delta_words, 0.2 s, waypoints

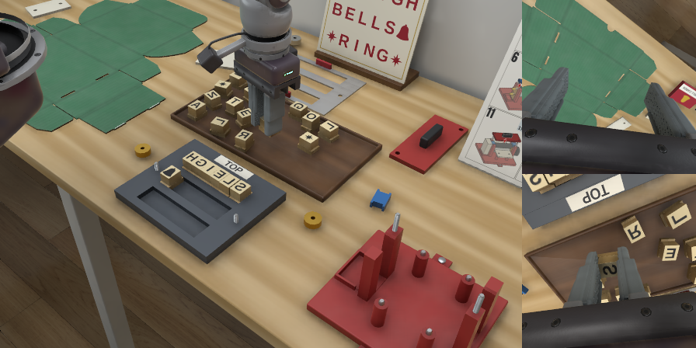R 3 527 722, 0 100 0, -62 0 78, 23. L -503 344 932, 0 100 0, -95 0 30, 94. Base. Camera 1396, -1 66 75, 100 1 0

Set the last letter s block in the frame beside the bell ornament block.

R left 8 up 1 near 6 ccw 26 tipleft 1 close 23 L right 0 tipaway 0 B500500500
